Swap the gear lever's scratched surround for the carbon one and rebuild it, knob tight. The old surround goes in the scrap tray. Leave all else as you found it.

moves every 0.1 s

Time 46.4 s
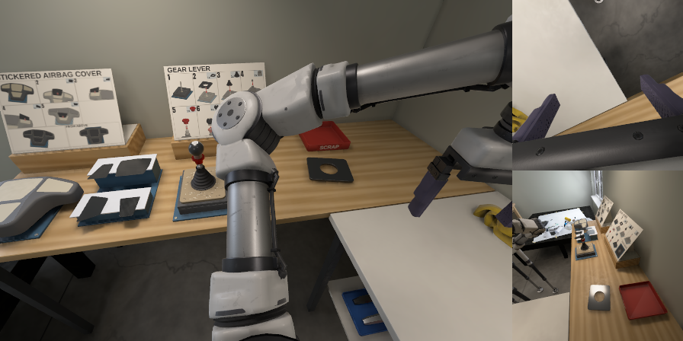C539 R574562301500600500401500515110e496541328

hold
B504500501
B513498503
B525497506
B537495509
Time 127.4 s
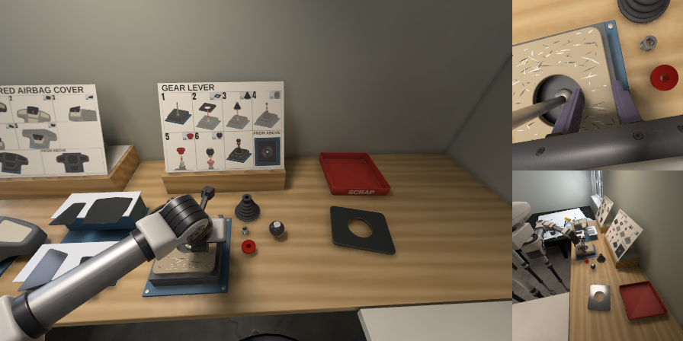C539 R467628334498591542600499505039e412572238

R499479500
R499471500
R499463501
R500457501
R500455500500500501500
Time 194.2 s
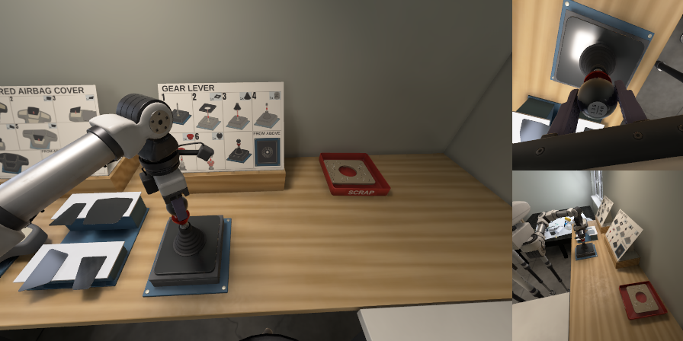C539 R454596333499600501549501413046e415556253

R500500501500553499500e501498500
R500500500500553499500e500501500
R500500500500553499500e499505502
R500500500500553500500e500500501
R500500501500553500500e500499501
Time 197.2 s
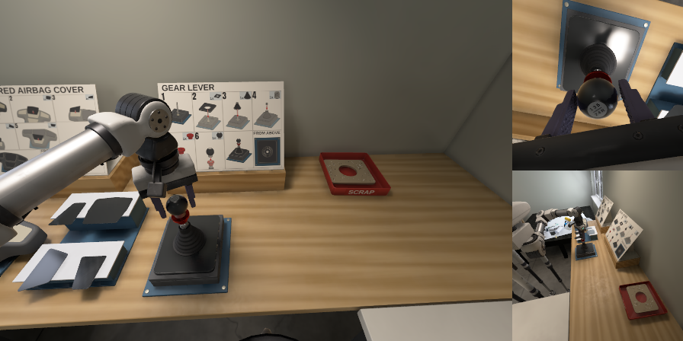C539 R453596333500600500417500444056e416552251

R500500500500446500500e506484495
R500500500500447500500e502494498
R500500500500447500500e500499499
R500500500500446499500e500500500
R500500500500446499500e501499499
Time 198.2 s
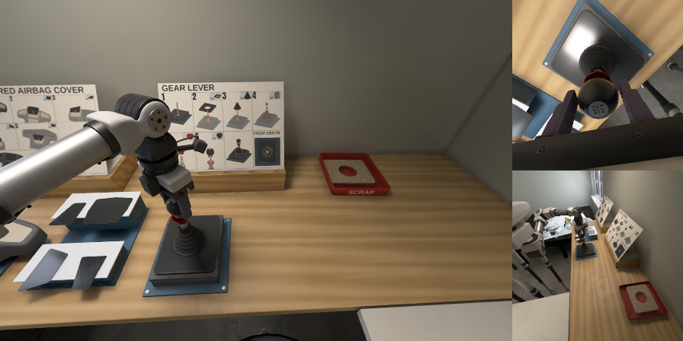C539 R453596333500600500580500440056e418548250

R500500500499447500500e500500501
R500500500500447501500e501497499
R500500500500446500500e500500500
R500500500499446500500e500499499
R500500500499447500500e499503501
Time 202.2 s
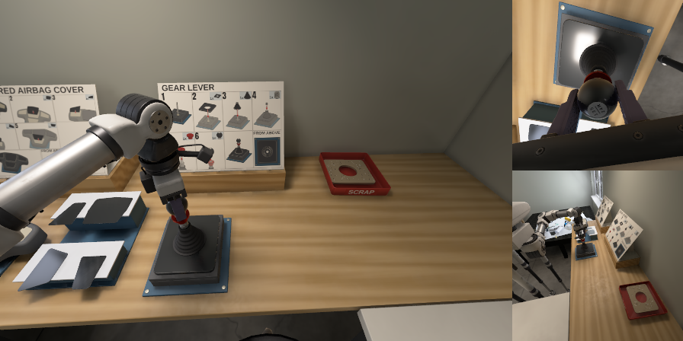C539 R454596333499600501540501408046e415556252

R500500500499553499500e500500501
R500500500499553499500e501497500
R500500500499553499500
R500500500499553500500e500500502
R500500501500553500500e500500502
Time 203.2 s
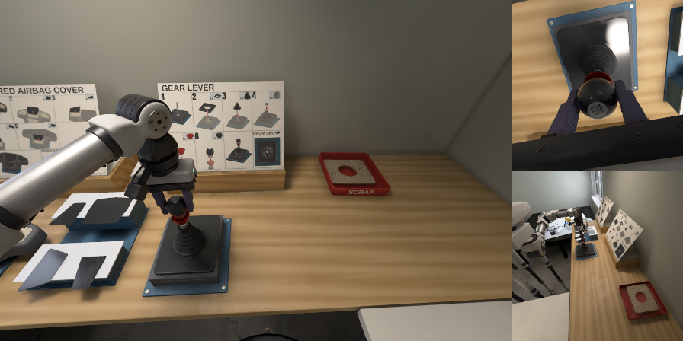C539 R453596333500600500400500499046e415556253

R500500501501531500500
R500500501501511500500
hold
hold
R499500501500500500510
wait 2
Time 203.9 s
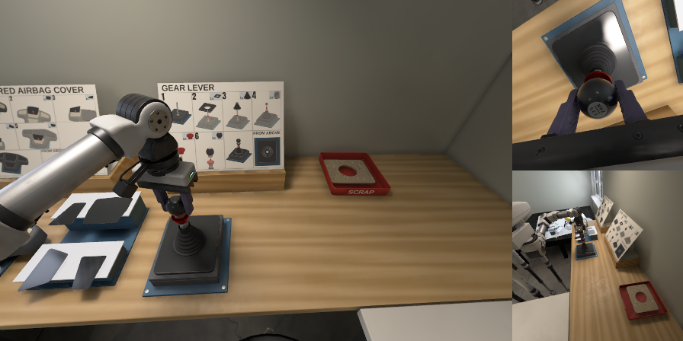C539 R453596333500600500402500518050e414559254

hold
hold
hold
R501500499500496500500
R500500500500477500500
R500500500500457500500e505481493
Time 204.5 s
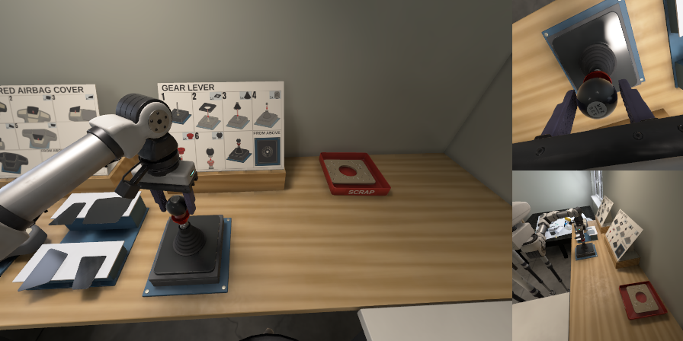C539 R454596333500600500401500511056e415558253

R500500500500447500500
R500500499500445500500
R500500499500444500500
R500500500499444500500e504488497
R500499500499445500500e501496500
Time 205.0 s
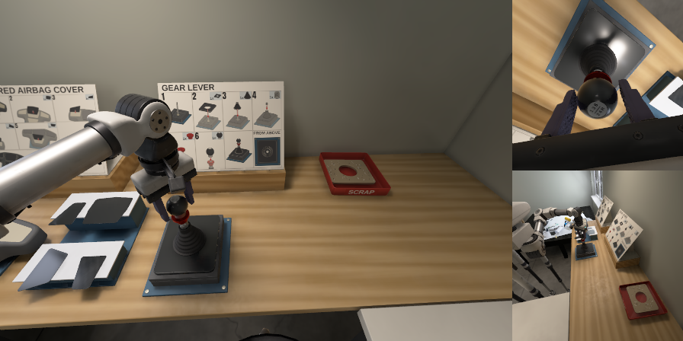C539 R453596333500600500444500417056e418547250

R500500500500445500500e499502500
R500500500500445500500e501499499
R500500500500445500500e500501500
R500500500499445500500e499503501
R500500500499445500500e500499500
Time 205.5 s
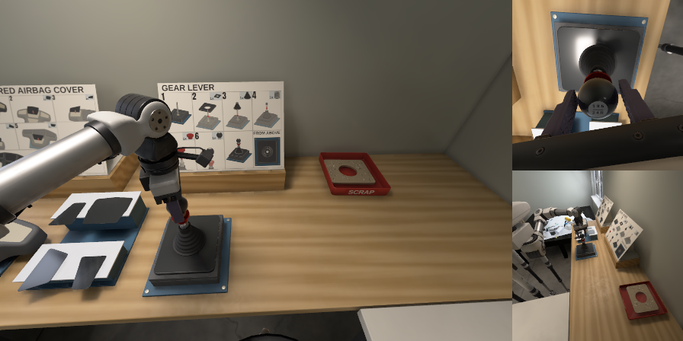C539 R454596333500600500542500409056e418547250

R500500500500444500500e500500500
R500500500500444500500e500499499
R500500500500445500500e499503501
R500500500499445500500e501498499
R500500500499445500500e500500500
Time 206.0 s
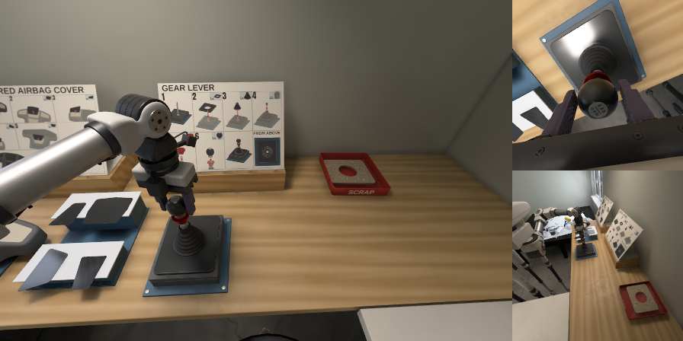C539 R454596333500600500599500490056e418547250

R500500500500444501500e500500500
R500500500500445501500e499502501
R500500500499445500500e501497499
R500500500500445500500e500500500
R500500500500444500500e499503500
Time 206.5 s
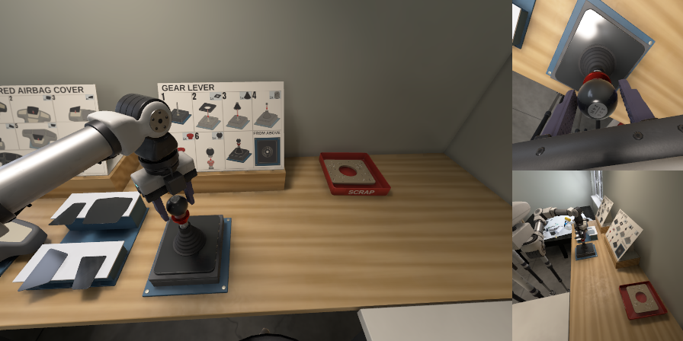C539 R453596333500600500560500580056e418547250

R500500500500444500500e500501500
R500500500499445500500e500500500
R500500500499445500500e501497500
R500500500499449500500e501496499
R500500500500467500500
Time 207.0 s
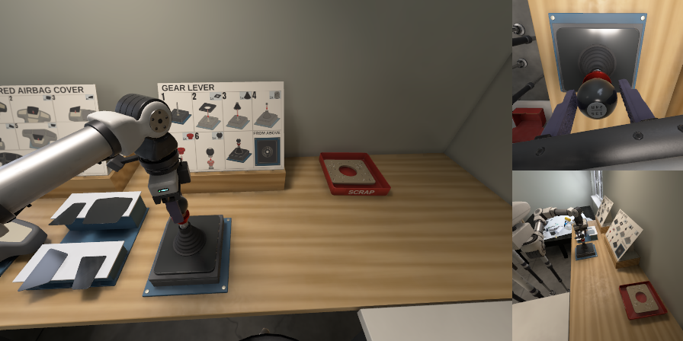C539 R454596333500600500464500593056e418547250

R500500500e500501500
hold
hold
R500500500500501500460
R500500500500501500460
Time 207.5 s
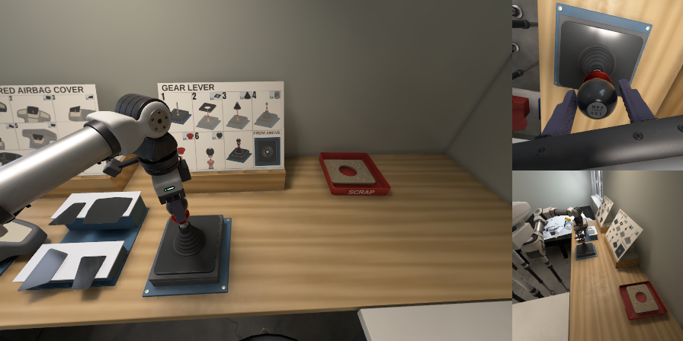C539 R454596333500600500455500589056e418547250

R500500500500503500460
R500500500500508500460
R500500501500525500490
R500500501500542500490
R500500501501550500490
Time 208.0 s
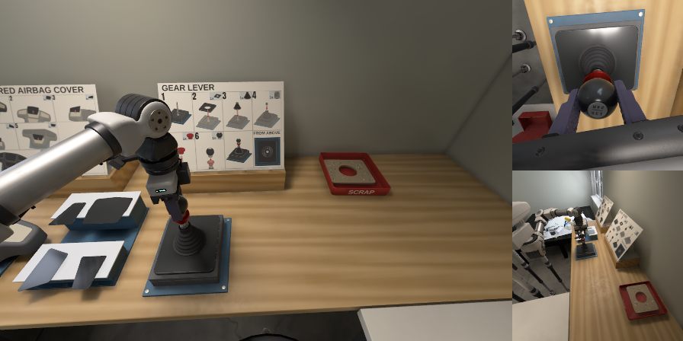C539 R454596333500600500488500599045e417551251

R500500501501551500500
R500500501501551500500e497509502
R500500501501552499500e499504501
R500500501501552499500e499502499
R500500501501551499500e499503499
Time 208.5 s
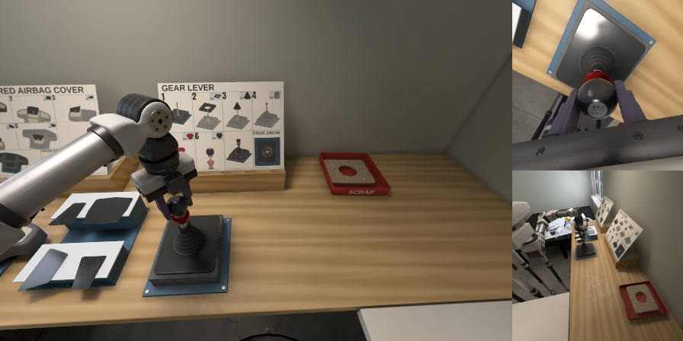C539 R454597333500600499574501567045e415556253

R500500501501551499500e499504500
R500500501501551499500e499502498
R500500501501551499500e499502498
R500500501501551498500e500499497
R500500501501552498500
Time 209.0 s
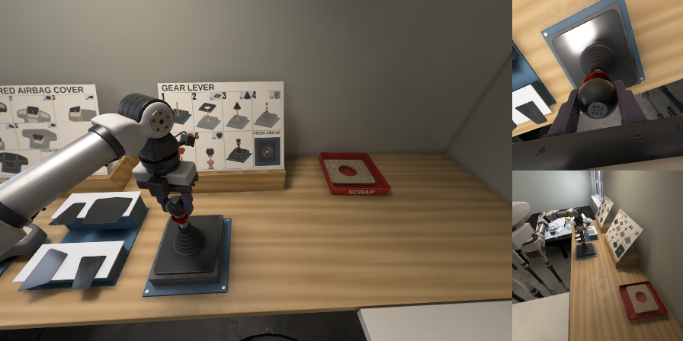C539 R453596333499600499598501478045e415555253

R500500501501552498500e500500498
R500500501501551498500
R500500500500551498500e499502498
R500500500500551498500e500501499
R500500500499551499500e501496499
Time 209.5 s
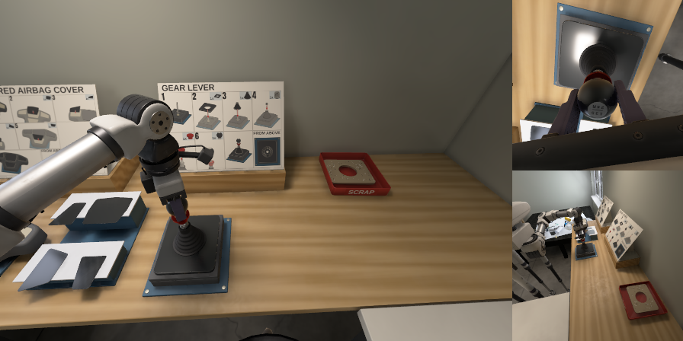C539 R454597333499600501538501408045e415556252

R499500500499551499500e500500501
R499500500499552499500e499503502
R499500500499552499500e500500501
R499500501499549500500
R499500501500536500500e499505504
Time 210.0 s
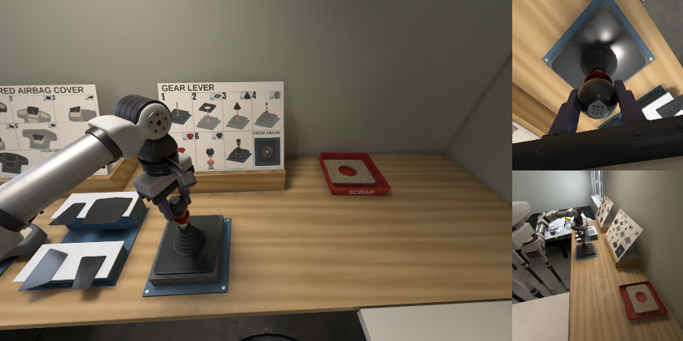C539 R454597333500600501447501415045e415558253

R499500501500523500500e501496500
R499500501500516500500e503488496
R499500501500514500500
R499500501500513500500
R499500501500512500500
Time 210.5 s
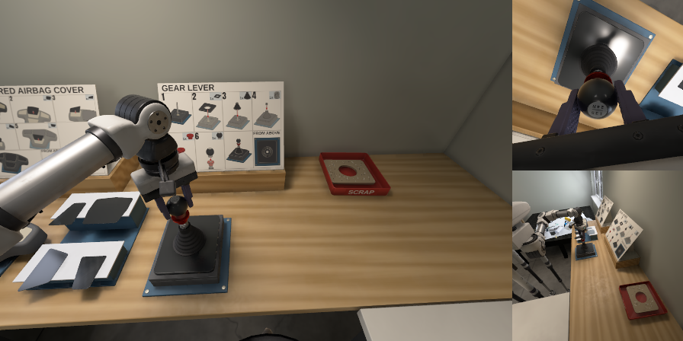C539 R454597333501600500422500437045e415556252

R499500501500512500500
R499500501500513500500
R499500501500513500500e500501501
R499500501500513500500e502493498
R499500501500513500500e503488496
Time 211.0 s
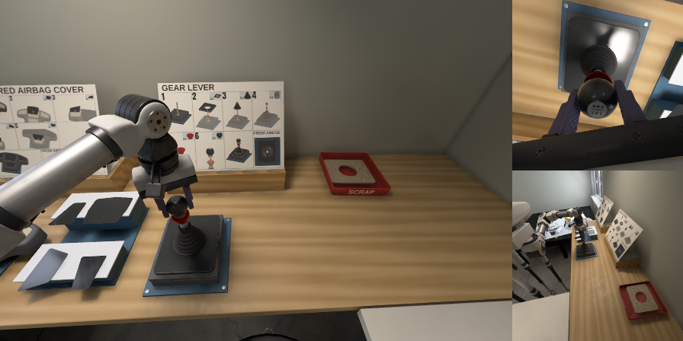C539 R454597333501600500410500456045e415556253

R500500500500513501500
R500500500501511501500
R500500500500508500500
R500500500500500500500
hold
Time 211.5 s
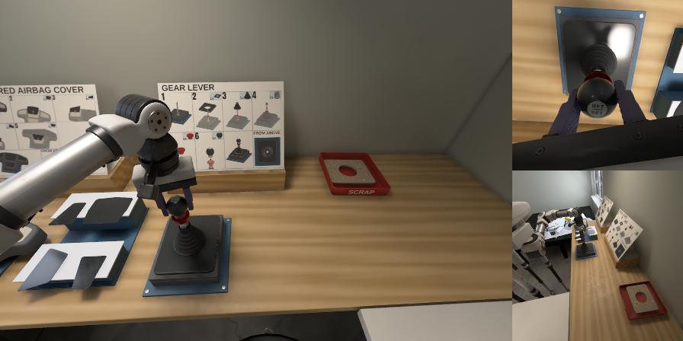C539 R454597333500600500405500468044e415555252

hold
hold
hold
R500500500500498500531
hold
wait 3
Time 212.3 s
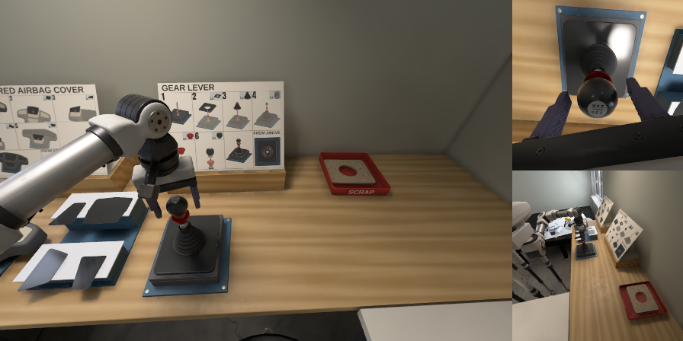C539 R454597333500600500406500466075e415555252

R500500500500500500500
hold
R500495500
R500487500
R500478500
R500472500
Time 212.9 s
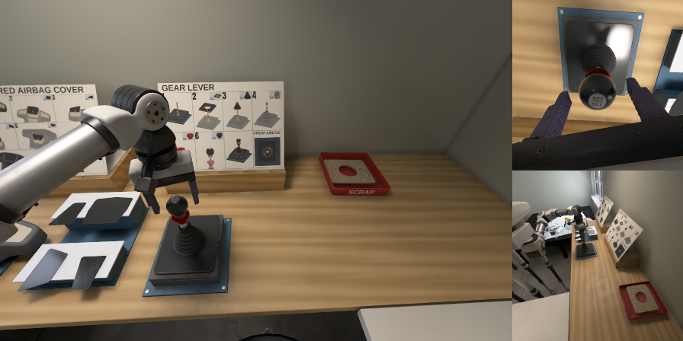C539 R454591333500600500406500466075e416553253

R501469499500495500500
R503469498500487500500
R509473494500482500500
R516478489500481500500e505488498
R521484486499480500500e503493499
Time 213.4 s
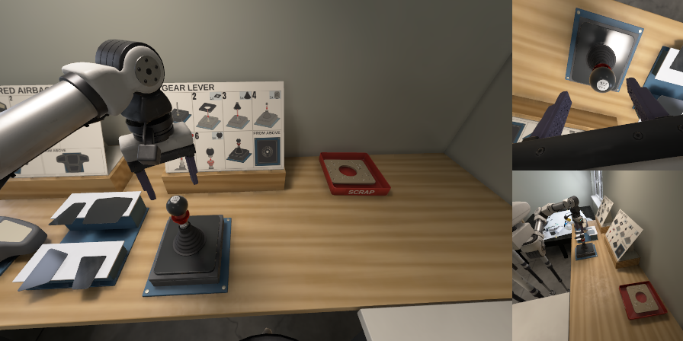C539 R458576330500600501416500446075e419544252

R524490484499480500500e500500502
R525494483500481500500e500501501
R526496483500481500500e501498500
R524496483499482500500e502496500
R522496485499483500500e500499503
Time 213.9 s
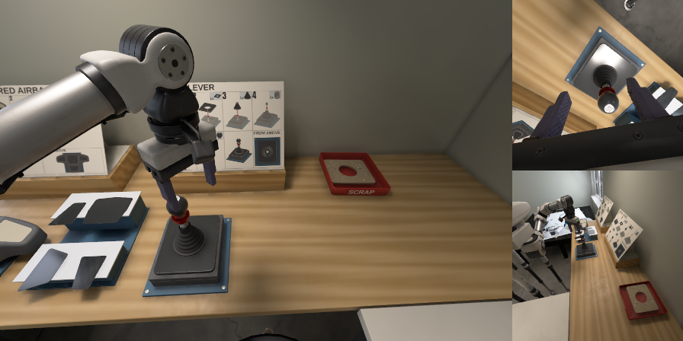C539 R470573322500600500438500421075e420543252

R515498490500488500500e499502504
R506499496
hold
R500500500
hold
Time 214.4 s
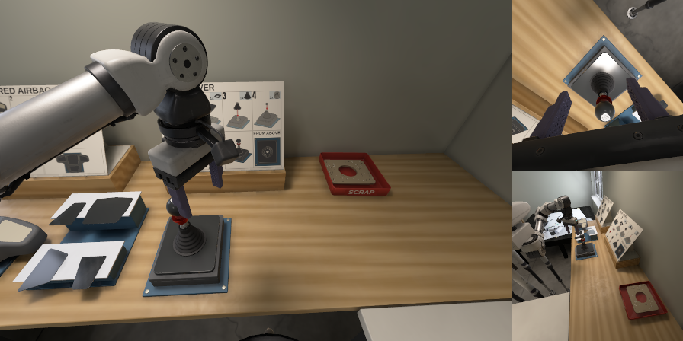C539 R475572318500600500449500414075e420543253

hold
hold
hold
hold
hold
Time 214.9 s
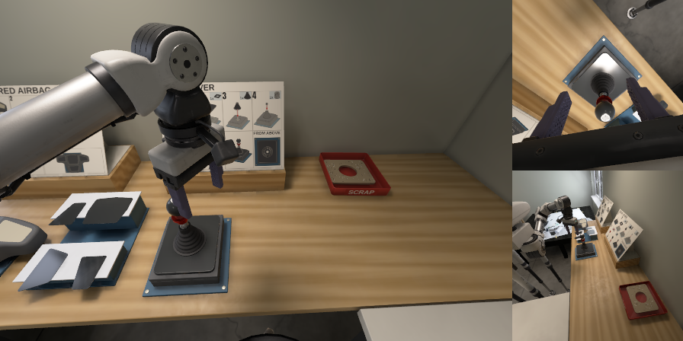C539 R475572318500600500449500414075e420543253

done
